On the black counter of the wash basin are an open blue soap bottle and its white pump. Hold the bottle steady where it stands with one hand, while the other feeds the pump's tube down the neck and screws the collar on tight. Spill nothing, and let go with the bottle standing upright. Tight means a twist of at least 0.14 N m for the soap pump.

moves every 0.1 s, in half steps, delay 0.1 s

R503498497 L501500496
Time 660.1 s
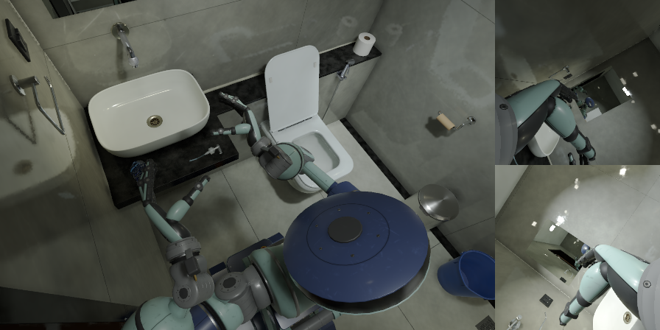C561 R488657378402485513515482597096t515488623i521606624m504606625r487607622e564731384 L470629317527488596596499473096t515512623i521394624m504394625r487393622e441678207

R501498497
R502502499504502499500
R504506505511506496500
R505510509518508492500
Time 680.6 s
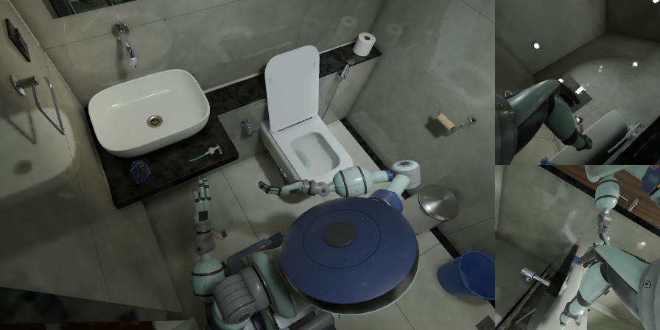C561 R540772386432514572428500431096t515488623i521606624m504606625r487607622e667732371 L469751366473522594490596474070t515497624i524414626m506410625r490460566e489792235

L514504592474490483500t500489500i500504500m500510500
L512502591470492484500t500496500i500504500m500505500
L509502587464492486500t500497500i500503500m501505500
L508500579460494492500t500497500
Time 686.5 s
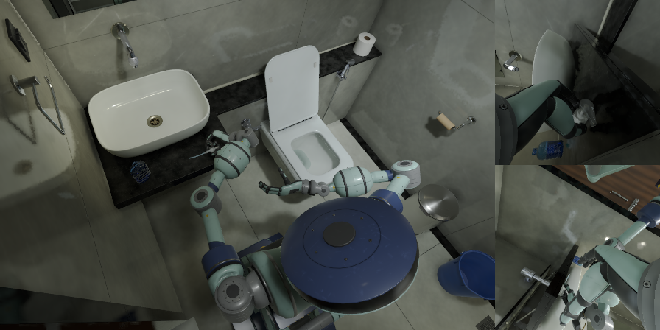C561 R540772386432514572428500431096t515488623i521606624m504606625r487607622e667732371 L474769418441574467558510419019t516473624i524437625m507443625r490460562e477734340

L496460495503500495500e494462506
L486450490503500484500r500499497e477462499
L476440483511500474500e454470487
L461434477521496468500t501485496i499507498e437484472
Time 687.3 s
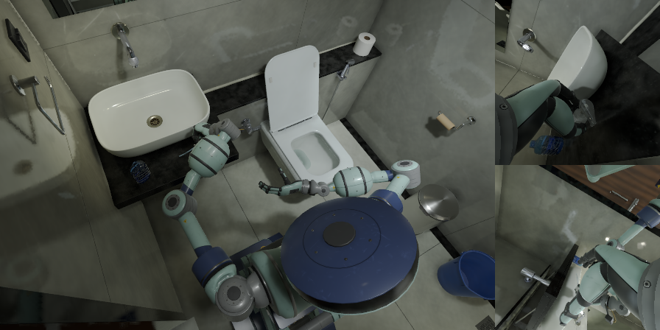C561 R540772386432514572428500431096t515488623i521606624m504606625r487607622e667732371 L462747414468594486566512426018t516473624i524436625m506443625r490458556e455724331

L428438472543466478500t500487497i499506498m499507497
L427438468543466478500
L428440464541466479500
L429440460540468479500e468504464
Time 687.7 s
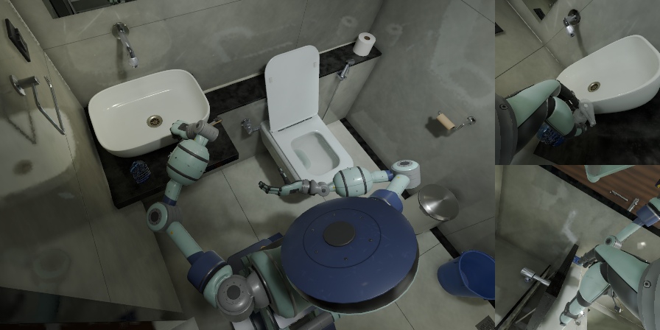C561 R540772386432514572428500431096t515488623i521606624m504606625r487607622e667732371 L446734410485598513585519451019t515473624i524436625m506443625r490457555e444726321

L432442456538468480500e470502463
L436446455536470482500e475506466
L443452459533474485500e481506472
L456464468526480488500
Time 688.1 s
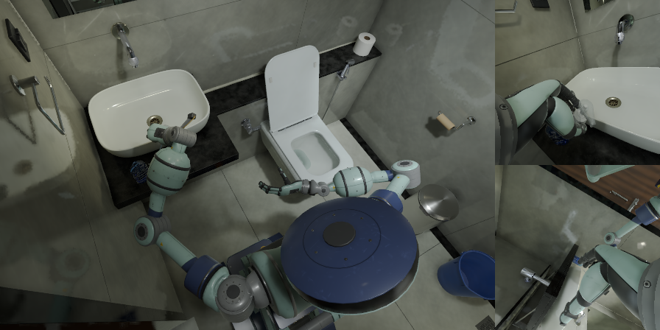C561 R540772386432514572428500431096t515488623i521606624m504606625r487607622e667732371 L433723403494593536596516475019t515473624i524436625m506443625r490457555e436726311

L474476477517488493500
L490490488508494498500
hold
hold
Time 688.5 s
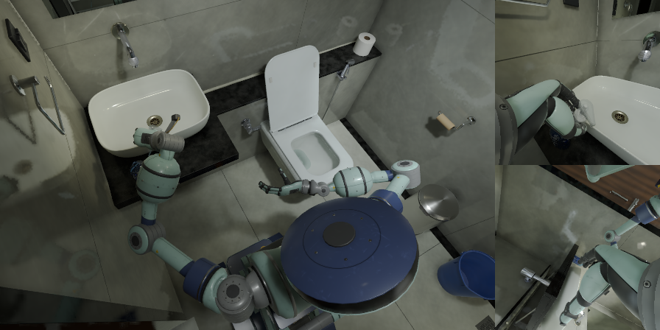C561 R540772386432514572428500431096t515488623i521606624m504606625r487607622e667732371 L424716398495586551599511491019t515473624i524436625m506443625r490457555e433728307

hold
hold
L503496497e523520526
Le540542540
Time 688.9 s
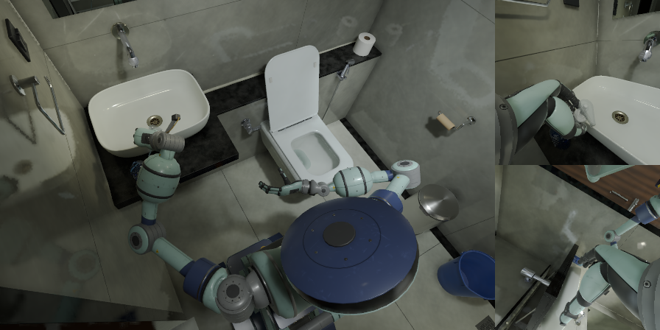C561 R540772386432514572428500431096t515488623i521606624m504606625r487607622e667732371 L424716398495586551599512491019t515473624i524436625m506443625r490457555e433728307

Lt501485496i499507498e547546544
L502500499t501483495i499508498m500508496e549542543
Lt501485496i499507498m500507497e554538544
R501498497 L503500497t501483495i499508498m500508496e556534543
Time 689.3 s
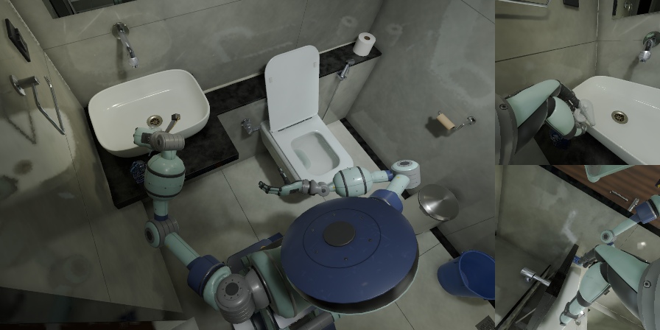C561 R540772386432514572428500431096t515488623i521606624m504606625r487607622e667732371 L424715398495586551599511490018t515473624i524436625m506443625r490457555e441737314

Lt501481495m500509496e557528543
Lt502480494i498509497e561524541
Lt501487496i499506498m499507497e563518541
L502498499500500500500t501485496i499507498e565514540
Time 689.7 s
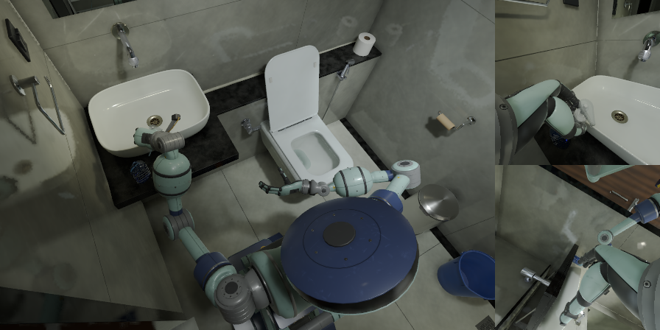C561 R540772386432514572428500431096t515488623i521606624m504606625r487607622e667732371 L424715398495586551599511491018t515473624i524437625m507443625r490457555e453744323

Lt501483495i499508497m499509496e560510536
L503500497t502480494i498509497
Lt501485496i498507498m500507497
Lt501487496i499506498m500506497
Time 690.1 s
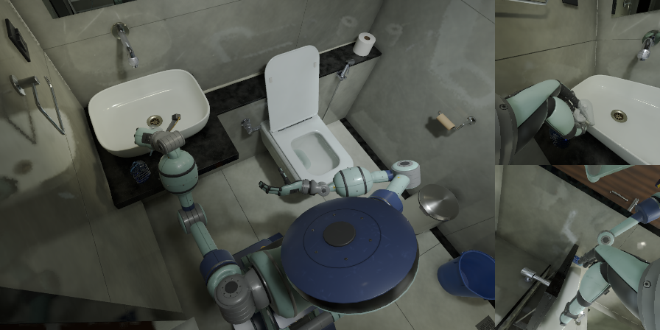C561 R540772386432514572428500431096t515488623i521606624m504606625r487607622e667732371 L425716398496586550599511490018t515473624i524437625m506443625r490457555e464747329

hold
hold
R482498497501498502500 L491488492504496501500
R458496494500494506500 L478480484513490500500
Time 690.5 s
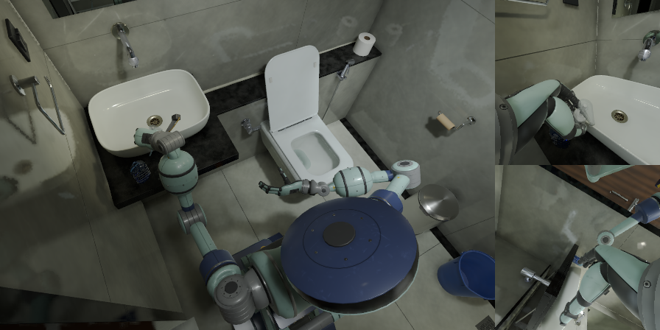C561 R540772386432514572428500431096t515488623i521606624m504606625r487607622e667732371 L424716398495586551599511491018t515473624i524437625m506443625r490457555e464747329

R432494492499490509500 L459474471522484497500
R415492491499490509500 L445474459527478493500
R407490492499488509500e409542550 L436480451527476492500
R407490490498488507500e406536547 L438490448524478490500
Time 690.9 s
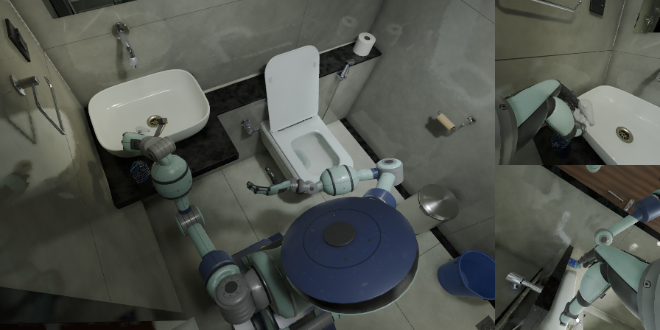C561 R524771385426510566433494426096t515488623i521606624m504606625r487607622e657740378 L414710392490577564599508506018t515473624i524437625m506443625r490457555e462747327

R406488488499490504500e404532541 L451496459518484490500
R405488486499490504500e402528535 L470500470511488494500
R408488487499492504500e402522529 L486500483506494498500
R408488487499492503500e401518525 L498498494502498499500
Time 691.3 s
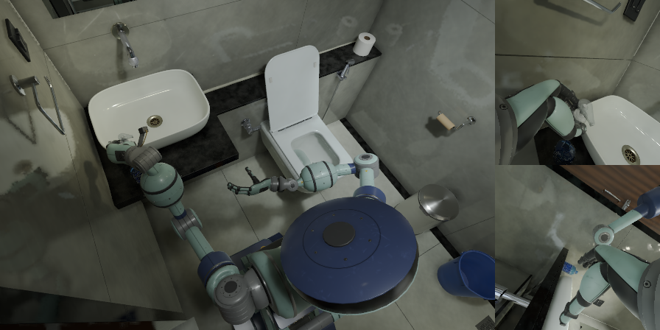C561 R503770383421508560439491421096t515488623i521606624m504606625r487607622e637746387 L404710384487569571598501518018t515473624i524436625m506443625r490457555e459749325

R408488487499492503500e400512521
R408488487500494500500e400508517 L501498497
R407484485500496500500e401504510
R409484485500496500500
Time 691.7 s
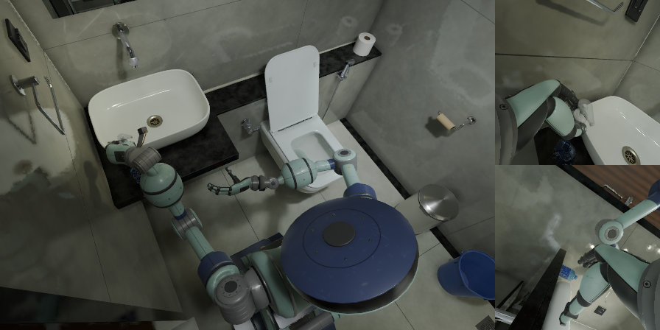C561 R482768381418507556443490418096t515488623i521606624m504606625r487607622e616747392 L404710384487569571598501518018t515473624i524436625m506443625r490457555e459749324

R409484485501496497500
R409486485
R409484485501498497500
R410484482501498496500e399482486
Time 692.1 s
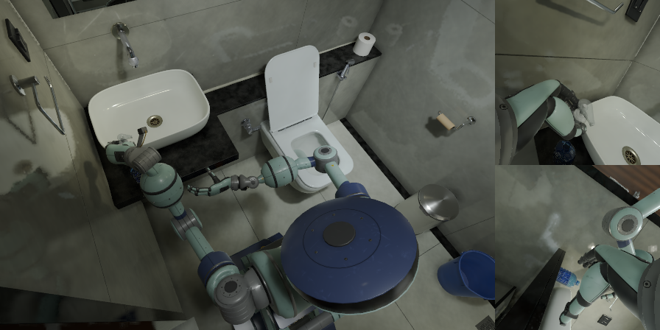C561 R461765379416508554445491417096t515488623i521606624m504606625r487607622e595744393 L404710384487569571598501518018t515473624i524436625m506443625r490457555e459749324

R410484482503500495500
R409482483503502495500
R410482482503502495500
R410482480503502495500
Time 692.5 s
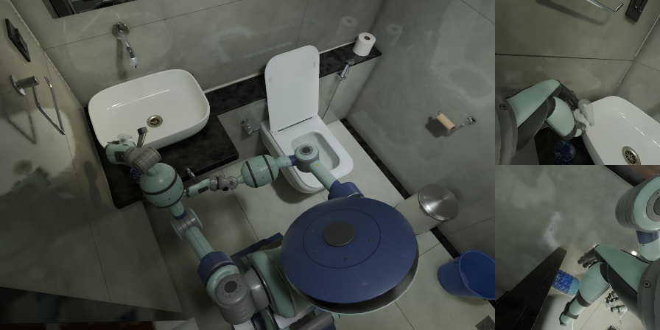C561 R441763376417510555445495417096t515488623i521606624m504606625r487607622e574737390 L404710384487569571598501518018t515473624i524436625m506443625r490457555e459749324

R410482482502504493500
R415482483502506493500
R434486489503506495500
R455490495501504496500
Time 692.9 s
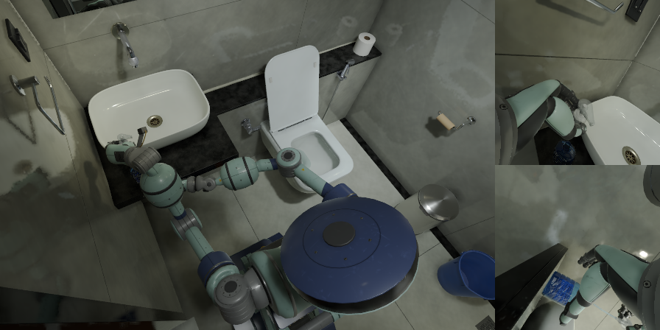C561 R421760373419512557442499419096t515488623i521606624m504606625r487607622e554731380 L404710384487569571598501518018t515473624i524436625m506443625r490457555e459749324

R480492498501502497500
hold
hold
hold
hold
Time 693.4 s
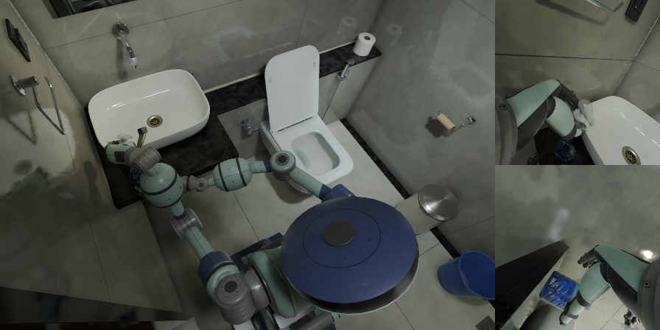C561 R416760374420513559441500419096t515488623i521606624m504606625r487607622e548728376 L404710384487569571598501518018t515473624i524436625m506443625r490457555e459749324

hold
R503496497e499530490
R501496497500500500500e500540487
Re500542485
R503496495e500538485
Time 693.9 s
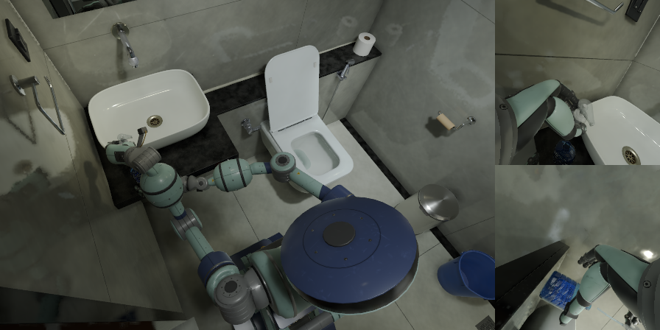C561 R416760374420514559441500419096t515488623i521606624m504606625r487607622e548731375 L404710384487569571598501518018t515473624i524436625m506443625r490457555e459749324

Re500534485
Re498532486
Re495530485
hold
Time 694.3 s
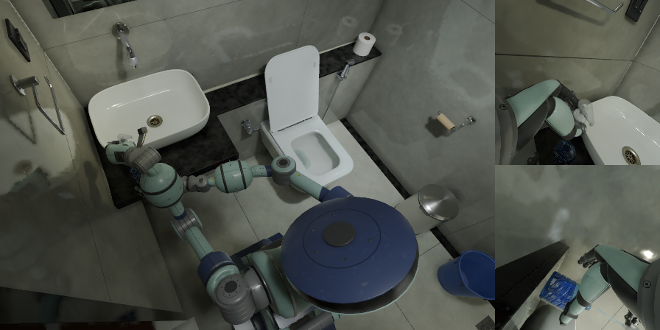C561 R416760374420514559441500419096t515488623i521606624m504606625r487607622e549736375 L404710384487569571598501518018t515473624i524436625m506443625r490457555e459749324

R502498499t500501500i500499500m500499500r500499500e495522485
R495500504r500496500e487518479
R488500510t500510503i500494502m500495500e480506477
R478500517t500502501i500498501m500497500
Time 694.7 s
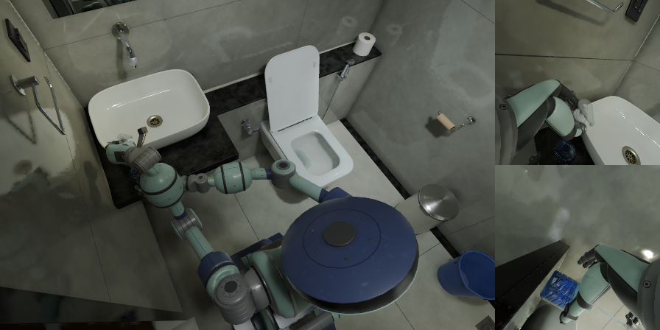C561 R415760375420514559441500419096t515489623i521604624m504605625r488604622e549740373 L404709384487569571598501518018t515473624i524436625m506443625r490457555e459749324

R472502524m500498500
R474502523
R478502517
R485504511499500498500
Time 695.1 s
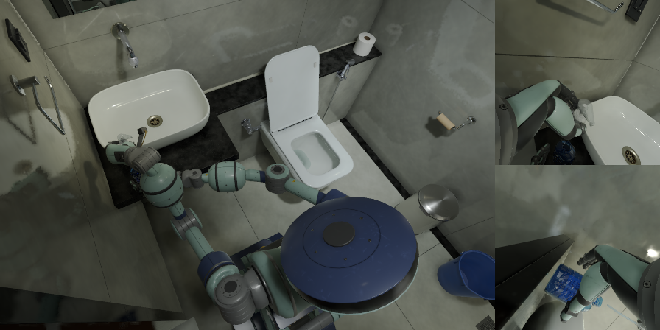C561 R409761380420513559441500419096t515491624i521602625m504603625r488603622e543738367 L404710384487569571598501518018t515473624i524436625m506443625r490457555e459749324

R494502506e466480465
R501494502e476482476
Re481490481
hold
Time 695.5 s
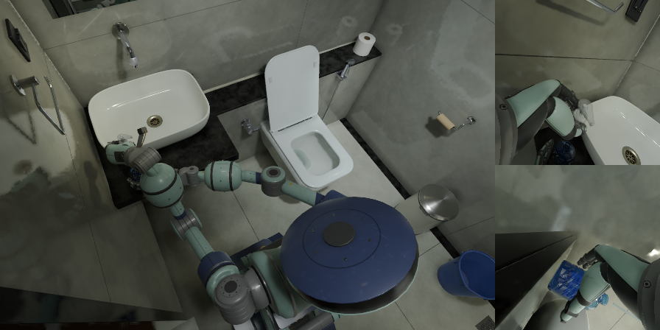C561 R406762382420514558441500419096t515491624i521602625m504603625r488603622e539736363 L404710384487569571598501518018t515473624i524436625m506443625r490457555e459749324

hold
Rt500504500i500499500m500497500r500497500
Rt500505500i500497500m500495500r500495500
Rt500505500i500496500m500495500r500495500
Rt500505500i500496500m500495500r500495500
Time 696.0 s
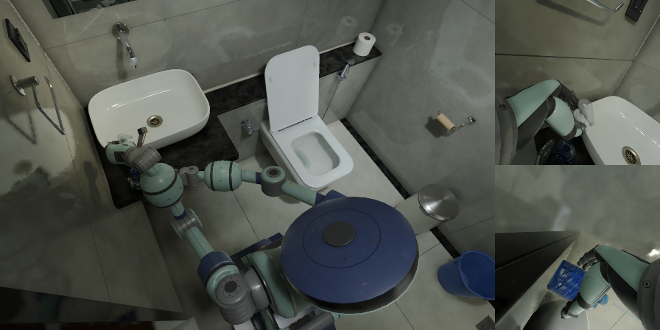C561 R406762382420514559441500419089t515496624i521599626m504599625r488599622e539736363 L404710384487569571598501518018t515473624i524436625m506443625r490457555e459749324

Rt500505500i500496500m500495500r500495500
Rt500505500i500496500m500495500r500495500
Rt500505500i500496500m500495500r500495500
Rt500505500i500496500m500495500r500495500
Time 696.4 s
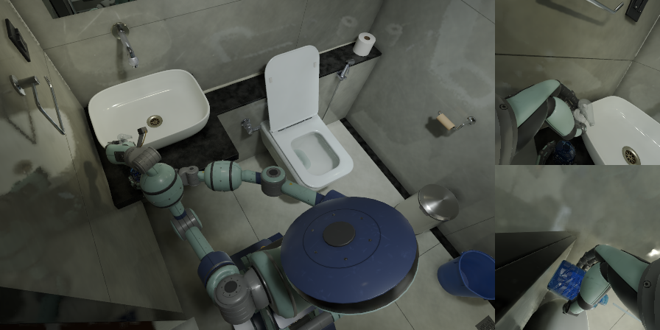C561 R406762382420514559441500419077t515502624i521594626m504592625r488592622e539736363 L404710384487569571598501518018t515473624i524436625m506443625r490457555e459749324

Rt500505500i500496500m500495500r500495500
Rt500505500i500496500m500495500r500495500
Rt500505500i500496500m500501500r500495500
Rt500499500i500496500m500501500r499500500
Rt500501500i500501500m500499500
Rt500510500i500496500m500496500r500499500
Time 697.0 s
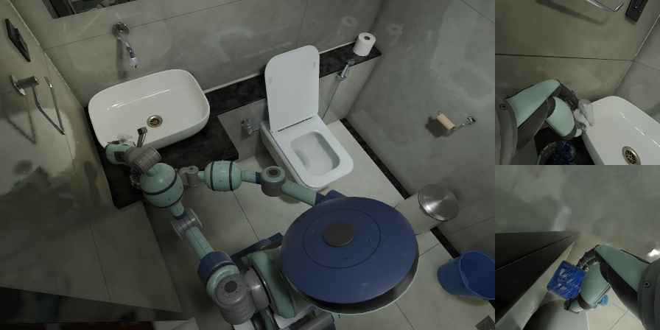C561 R406762382420514559441500419068t515506624i521588626m504589625r487587622e539736363 L404710384487569571598501518018t515473624i524436625m506443625r490457555e459749324

Rt501521499i500491500m500494500r501497500
Rt502528497i500485500m500492499r501496500
Rm500492499
Rt501527496i499485499m500490499r500495500 Lt502487497i499507498
hold
Rm500491499
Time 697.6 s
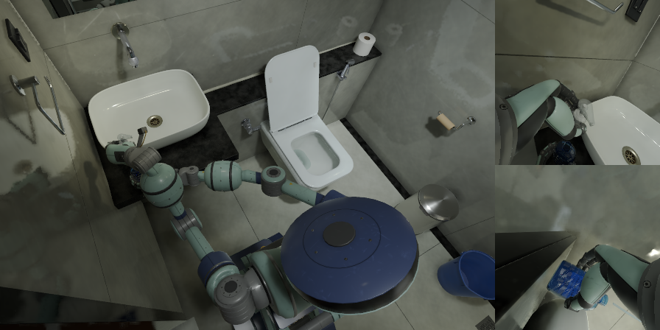C561 R406762382420514559441500419063t515509625i521587626m504587625r488587622e539736363 L404709384487569571598501518018t515473624i524437625m506443625r490457555e459749324

Rt502527496i500486499
L503500497499498498500
L503502497501496496500
L506506498500494494500
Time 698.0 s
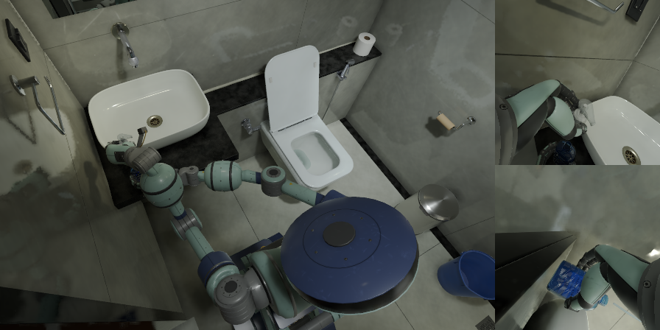C561 R406762382420514559441501419063t515509625i521587625m504587626r487587622e539736363 L404710384487570571598500519018t516473624i524437625m506443625r490457555e459749324

L508512500501492491500
L508516500501490491500
L506518498500492494500
L503520497
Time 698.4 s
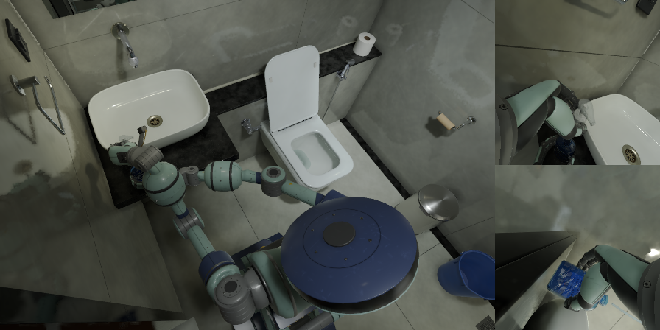C561 R406762382420514559441501419063t515509625i521587625m504587626r487587622e539736363 L405712384486570570597494524018t516473624i524437625m506443625r490457555e461750326

L501520496499500498500
L499522496
L499524496
L498530494
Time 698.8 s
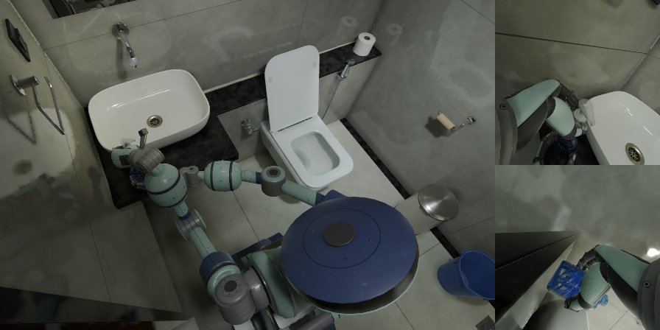C561 R406762382420514559441501419063t515509625i521587625m504587626r487587622e539736363 L405717384487570570596492525018t516473624i524437625m506443625r490457555e463753325

L496534495
L496540495
L498544494e495530472
L498546494e484530461
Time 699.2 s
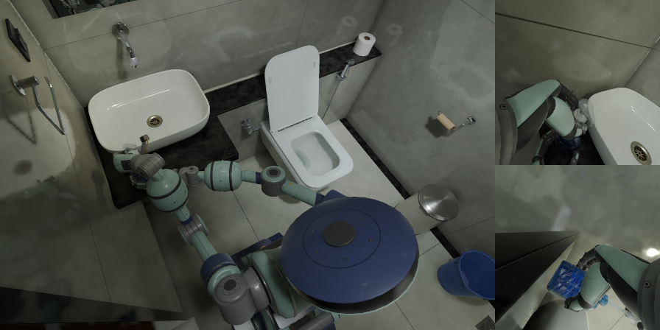C561 R406762382420514559441501419063t515509625i521587625m504587626r487587622e539736363 L404725384487570570596493525018t516473624i524437625m506443625r490457555e465759321

L496544493e481528460
Rt501528495i500484499m500490498r500496500 L498538494e483520467
L501528497t500487497e486512477
L501514497e490504488
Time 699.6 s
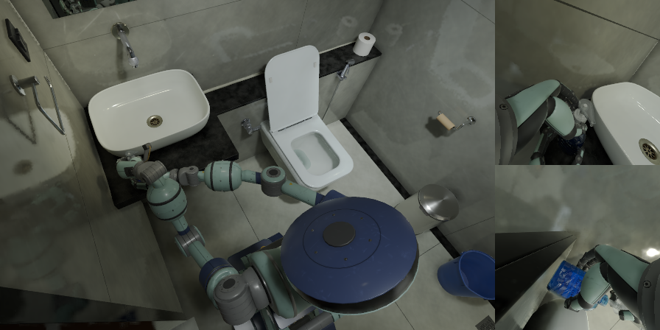C561 R406762382420514559441501419063t515509625i521587625m504587625r487587622e539736363 L404735383487570570596493525018t516473624i524437625m506443625r490457555e461766312

hold
hold
Rt502529496m500490499
hold
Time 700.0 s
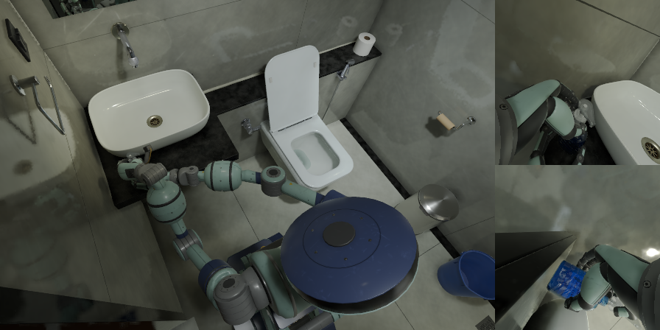C561 R406762382420514558441500419063t515509624i521587625m504587625r487587622e539736363 L404737383487570570596493525019t515473624i524437625m506443625r490457555e460767310

Lt501486497m501496500
hold
Lt501487497m501496499
Lt502489497i498509497m501496499
